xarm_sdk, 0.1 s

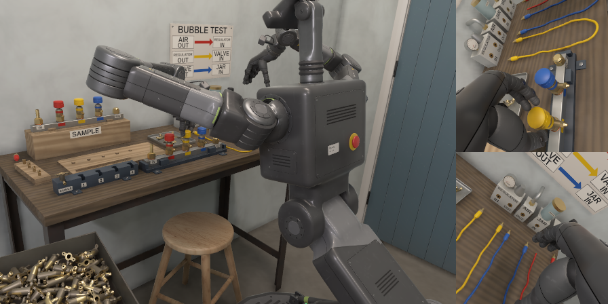R 453 -223 234, 0 0 -100, 100 0 0, 96, tips 15 -12 123, 21 106 124, 4 106 125, -13 107 122, -28 104 102. L 444 122 106, 0 1 -100, -54 84 1, 36, tips 15 -22 125, 24 -73 126, 6 -73 125, -10 -40 61, -22 -39 56. Base. Camera -509 857 479, 67 -66 -35, -69 -73 6
right.set_servo_cartesian([452.7, -222.9, 234.1, -179.8, 0.0, 90.0])
right.set_gripper_position(850)
right.move_thumb(14.9, -12.0, 123.1)
right.move_index(21.1, 105.6, 124.2)
right.move_middle(3.9, 106.3, 125.3)
right.move_ring(-12.6, 106.7, 121.6)
right.move_little(-28.1, 104.4, 102.2)
left.set_servo_cartesian([443.8, 122.0, 105.7, 179.6, 0.0, -147.2])
left.set_gripper_position(316)
left.move_thumb(15.1, -22.0, 124.6)
left.move_index(24.2, -72.6, 125.8)
left.move_middle(6.5, -72.7, 125.2)
left.move_ring(-9.5, -39.9, 61.5)
left.move_little(-21.8, -39.5, 55.8)
base.move(0.0, 0.0, 0.0)

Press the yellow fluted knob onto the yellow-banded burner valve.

right.set_servo_cartesian([452.7, -222.7, 234.1, -179.8, -0.1, 90.0])
left.set_servo_cartesian([443.5, 122.0, 105.2, 179.5, -0.1, -147.2])
left.set_gripper_position(351)
left.move_thumb(15.1, -19.0, 124.6)
left.move_index(24.2, -74.2, 125.8)
left.move_middle(6.5, -74.3, 125.2)
left.move_ring(-9.5, -39.8, 63.9)
left.move_little(-20.7, -38.4, 58.2)
base.move(0.2, 0.0, 0.0)
